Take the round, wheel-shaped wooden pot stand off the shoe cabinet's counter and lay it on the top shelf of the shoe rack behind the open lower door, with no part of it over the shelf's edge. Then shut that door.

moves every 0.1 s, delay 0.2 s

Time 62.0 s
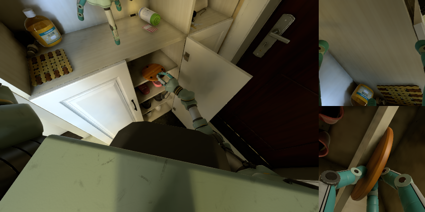C560 R507632384431495572504400497004t500483646i506504646m495504646e563627273 L458550369475589538549546426142t500582647i571459647m429459647e411504313

Rt500497499i503501499m497501499
Rt500492500i510505500m490505500
Rt500484500i517509500m480510500
Rt500489500m483509500
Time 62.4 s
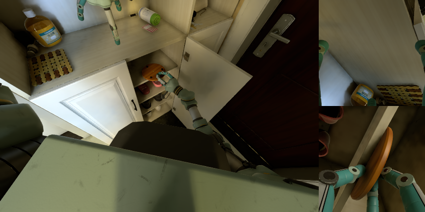C560 R507632384431495572504400497011t500480646i508506646m493506646e563627273 L458550369475589538549546426142t500582647i571459647m429459647e411504313

Rt500496500i511506500
Rt500503500m496502500
R506498494499500499500i502501500
R515498485499500498500
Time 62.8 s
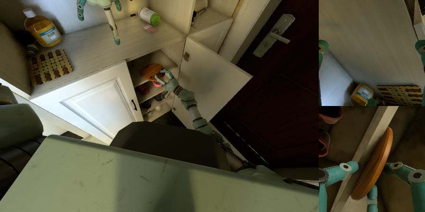C560 R507632384431495572504400497044t500467646i524514646m475515646e563627273 L458550369475589538549546426142t500582647i571459647m429459647e411504313

R522500477498500497500
R523505476498500497500
R514508485
R502510501
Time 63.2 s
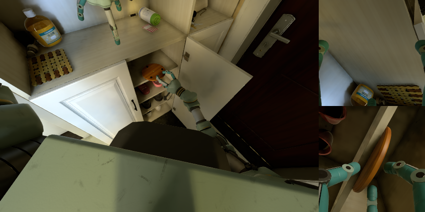C560 R511632380431497572502400498044t500470646i526515646m474515646e569629269 L458550369475589538549546425142t500582647i571459647m429459647e411504313

R489507515500500500500
R482503524
R480499527
R480498527
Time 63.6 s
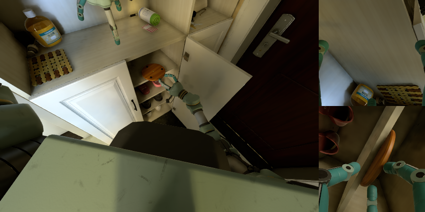C560 R512636379431500572500400500044t500470646i526515646m474515646e570630268 L458550369475589538549546426142t500582647i571459647m429459647e410504314

R481498526
R483498524
R491498513
R505497497
